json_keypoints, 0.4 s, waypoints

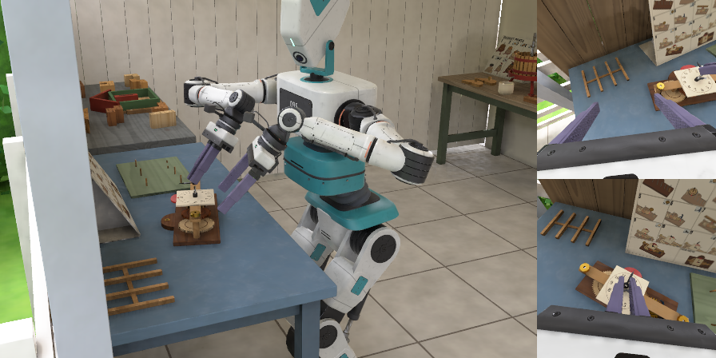R 489 20 141, 62 1 -79, 1 -100 0, 12. L 503 284 184, 61 -26 -75, -39 -92 0, 127. Base. Camera 1038 1618 784, -41 -84 -36, -89 45 -1
{"right": {"points": [415.1, 18.9, 235.8, 488.8, 35.7, 141.2, 489.1, 3.4, 141.3]}, "left": {"points": [429.9, 314.9, 274.1, 474.4, 216.5, 184.0, 531.5, 351.9, 184.0]}, "base": [0.0, 0.0, 0.000]}

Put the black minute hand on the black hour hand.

{"right": {"points": [416.6, 18.6, 226.2, 489.4, 30.1, 131.0, 489.8, 9.7, 131.0]}, "left": {"points": [430.0, 315.0, 274.0, 474.5, 216.5, 183.9, 531.6, 351.9, 184.0]}}
